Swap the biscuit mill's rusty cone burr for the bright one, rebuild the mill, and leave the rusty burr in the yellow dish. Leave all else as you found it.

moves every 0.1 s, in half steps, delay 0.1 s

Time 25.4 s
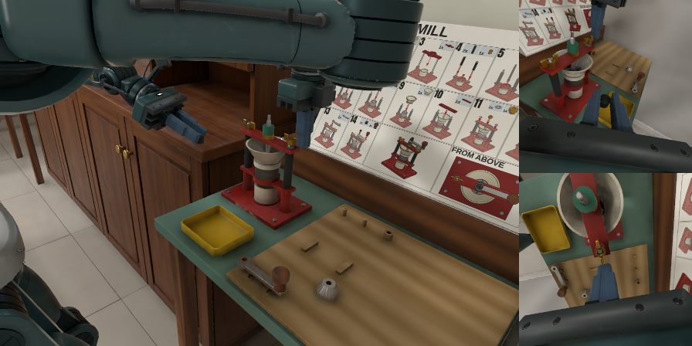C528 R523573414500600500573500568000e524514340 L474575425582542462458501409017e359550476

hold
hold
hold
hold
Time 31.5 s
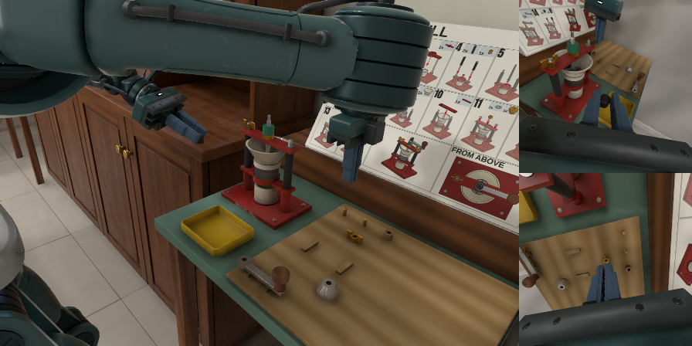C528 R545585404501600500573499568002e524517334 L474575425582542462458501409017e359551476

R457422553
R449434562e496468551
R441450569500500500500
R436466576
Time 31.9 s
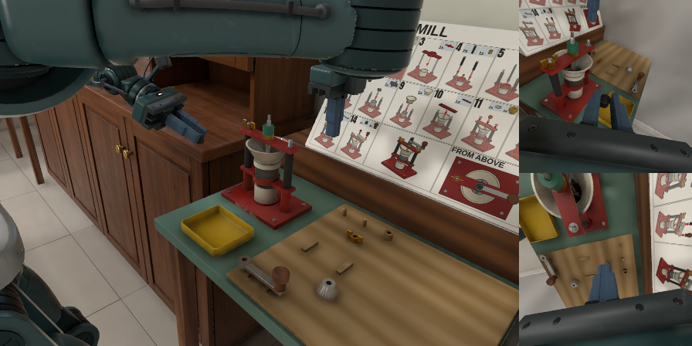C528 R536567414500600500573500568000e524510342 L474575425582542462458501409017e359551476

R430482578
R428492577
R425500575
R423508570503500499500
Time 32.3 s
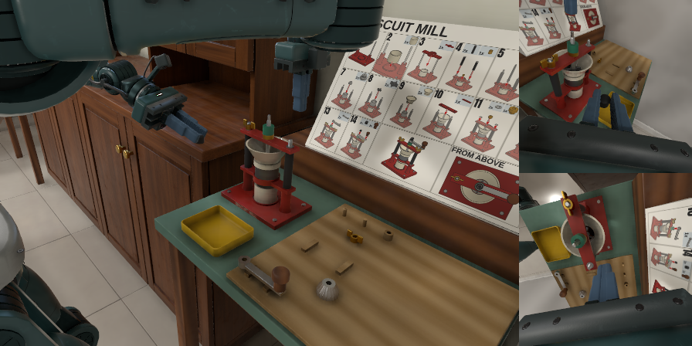C528 R519560432500600500573500568000e520508358 L474575425582542462458501409017e359550476

R421514564
R419518555
R430518540
R450516527
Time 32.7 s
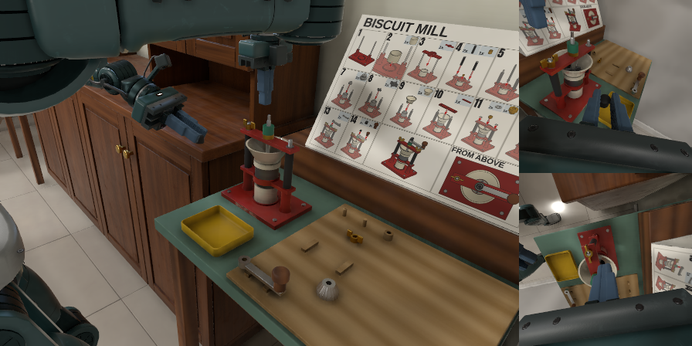C528 R502563446500600500573500568000e513509373 L474575425582542462458501409017e359550476

R473510514
R488504506
R497500501
hold
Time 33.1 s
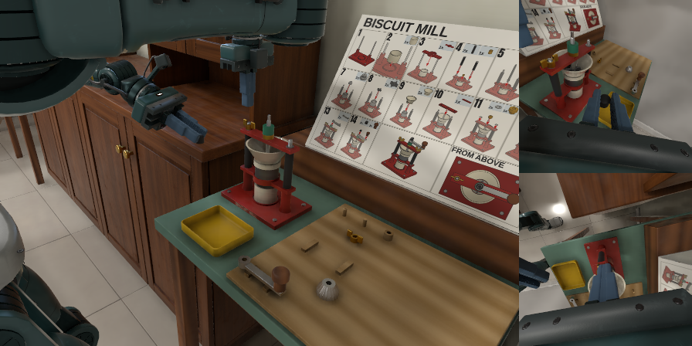C528 R495565450500600500573500568000e510510377 L474575425582542462458501409017e359550476

hold
R500516500
R500534500
R500540500
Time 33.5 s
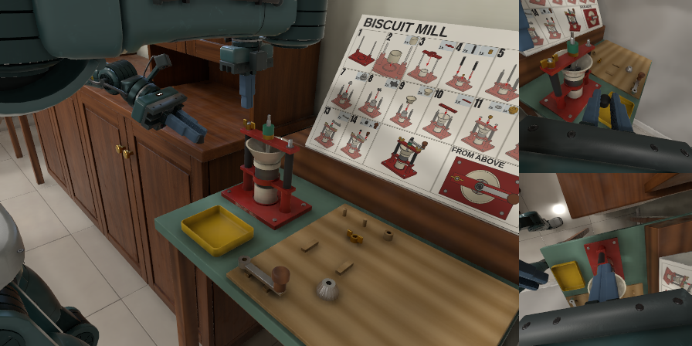C528 R495567450500600500573500568000e510511377 L474575425582542462458501409017e359550476

R498534499
R494518495
R487506490
R486500487
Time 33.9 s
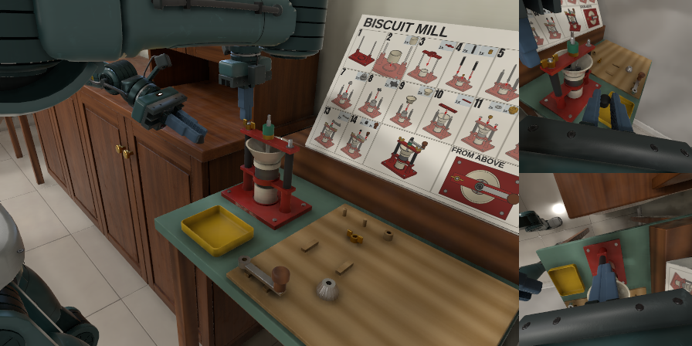C528 R494573450500600500573500568000e510514377 L474575425582542462458501409017e359550476

R483502485
R486502487
hold
R498500499
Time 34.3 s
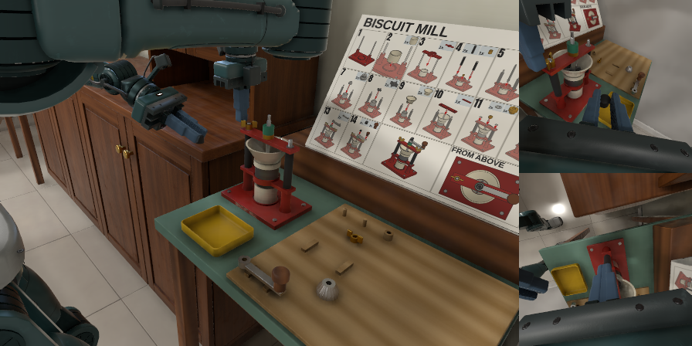C528 R492573447501600501573499568000e511514375 L473575425582542462458501409017e359550476

hold
hold
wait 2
R499498502
hold
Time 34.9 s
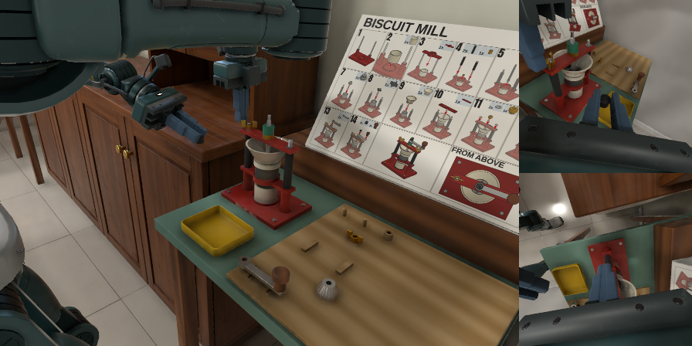C528 R492573447500600500573500568000e511514375 L474575425582542462458501409017e359550476

R500500500
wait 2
R492500483
R487500467
R502500459
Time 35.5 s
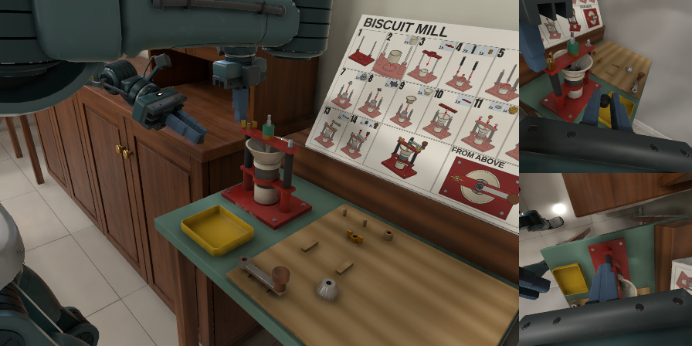C528 R491573446500600500573499568000e511514375 L474575425582542462458501409017e359550476

R522500457
R542500471
R551500491
R544500519
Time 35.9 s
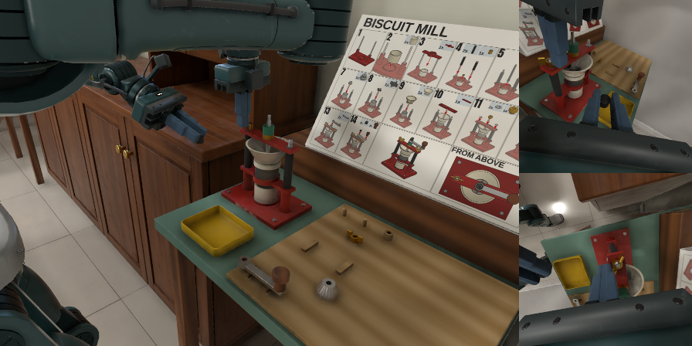C528 R494573438500600501573499568000e516514367 L473575425582542462458501409017e359550476

R532500540
R509500551
R481500549
R460498534
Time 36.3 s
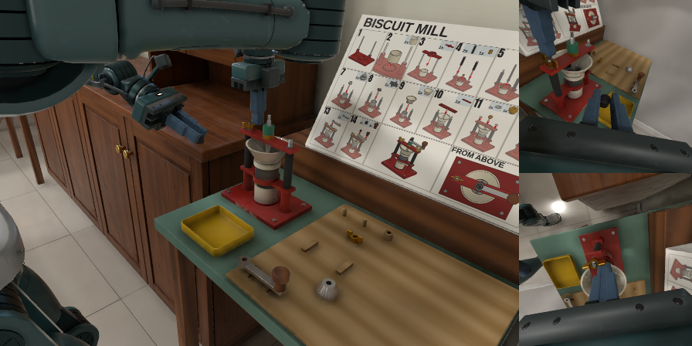C528 R501573444500600500573500568000e513514372 L474575425582542462458501409017e359550476

R448498511e489492519
R453500482
R467500462
R491500454
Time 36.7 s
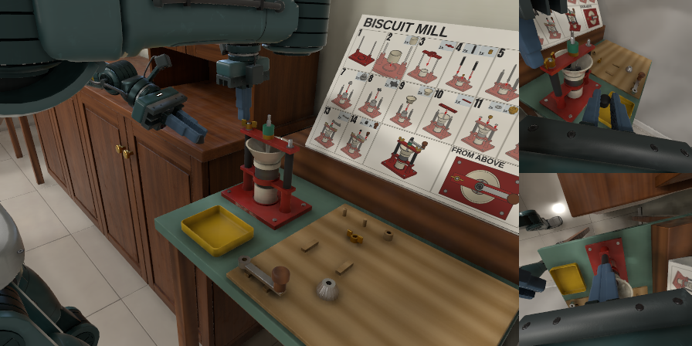C528 R492573447501600500573499568000e511513375 L474575425582542462458501409017e359551476

R515500454
R539500470
R551500486
R547500513
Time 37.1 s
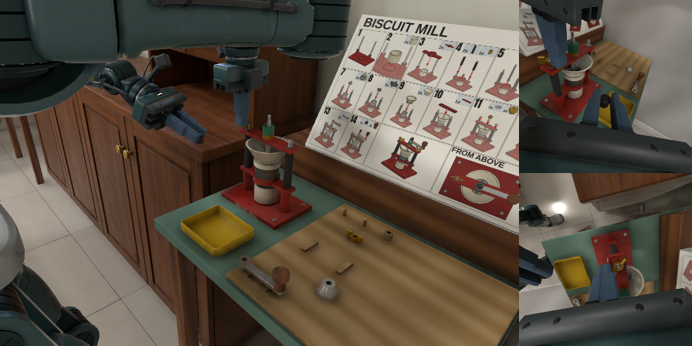C528 R492573439500600501573499568000e516513368 L473575425582542462458501409017e359551476

R536500537
R518500551
R488500549
R463500536
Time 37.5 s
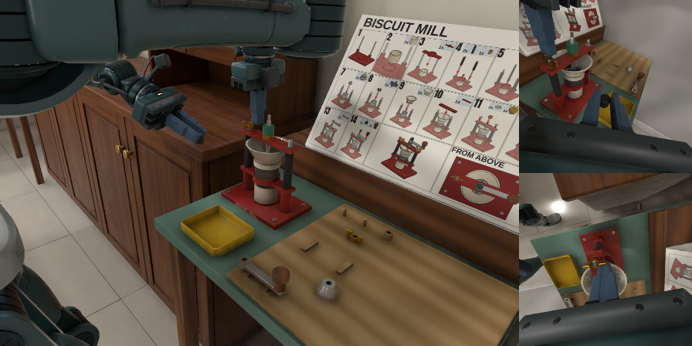C528 R501572444500600500573500568000e513513371 L474575425582542462458501409017e359551476

R448500517
R452500489
R463498465
R486498454
